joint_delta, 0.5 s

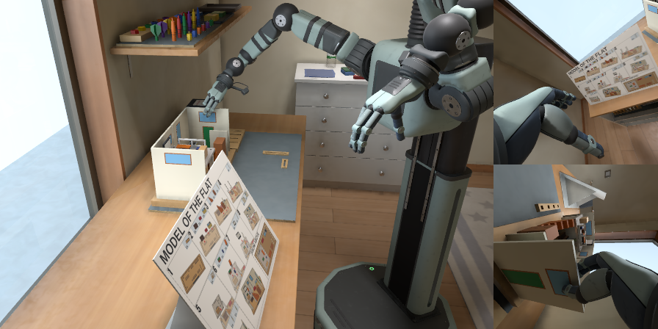R joints 128 40 -36 78 -63 -11 -91, 536 -479 946, 53 -17 -83, 47 88 12, 13, tips 13 26 105, 20 52 106, 6 53 106, -9 34 52. L joints 156 -15 -66 114 -64 -20 -7, 434 356 1160, 0 0 -100, -100 0 0, 81, tips 13 10 103, 18 -89 104, 3 -89 105, -11 -90 102. Torso joints 726. Base. Camera 882 907 1458, -30 -84 -46, -94 34 -1

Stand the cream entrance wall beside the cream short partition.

R551481470513496478523499t500499500i500500499m499499499r500499504 B500500500
